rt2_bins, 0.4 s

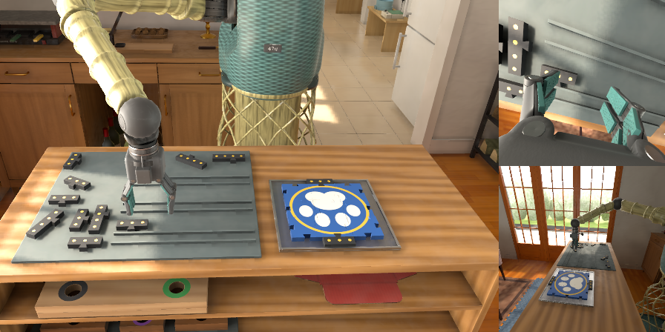R 845 -289 76, 0 1 -100, -11 99 1, 82. Base. Camera 1680 -42 725, -85 -1 -53, -3 100 2

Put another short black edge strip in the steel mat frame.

0 131 97 113 126 129 130 67 128 128 128
